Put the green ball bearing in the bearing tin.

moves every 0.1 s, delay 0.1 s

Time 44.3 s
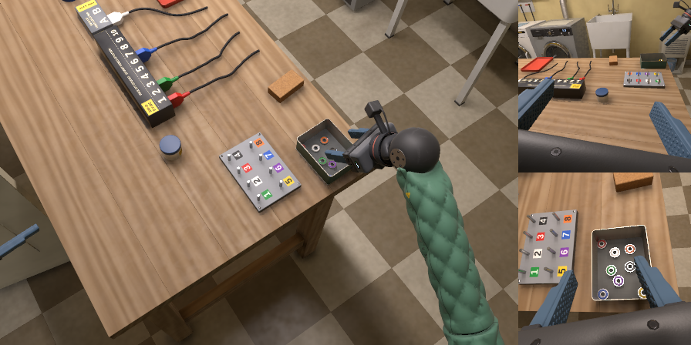C563 R544726379453573549572500569077e605740243 L392691330569519570563531429110e353771205

R507488491500500500523
R505493494
hold
hold
hold
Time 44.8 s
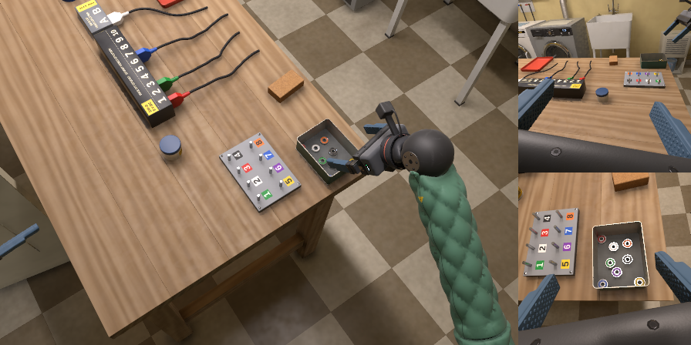C563 R547722375453573549572500569110e609739242 L392691331569519570563531429110e353771205

hold
hold
hold
hold
hold
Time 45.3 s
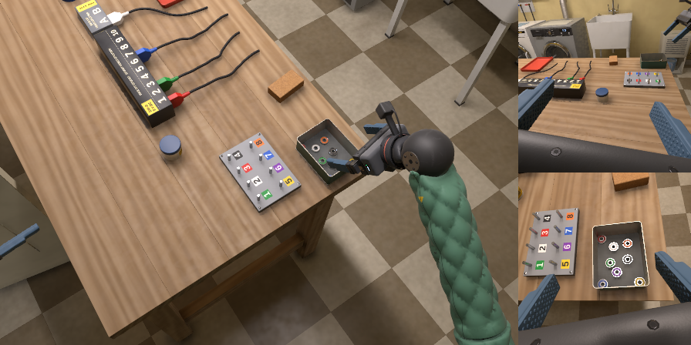C563 R547722375453573549572500569110e609739242 L392691331569519570563531429110e353771205

hold
hold
hold
hold
hold
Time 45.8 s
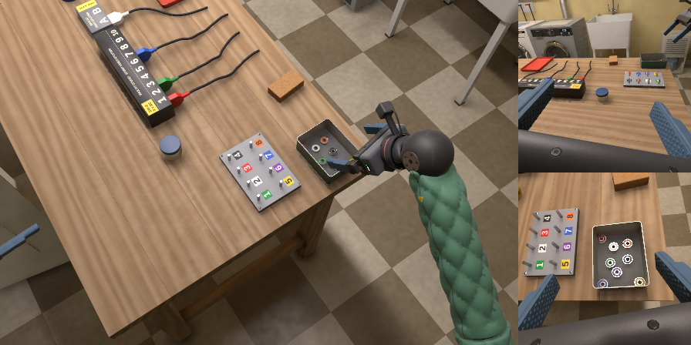C563 R547722375453573549572500569110e609739242 L392691331569519570563531429110e353771205

done
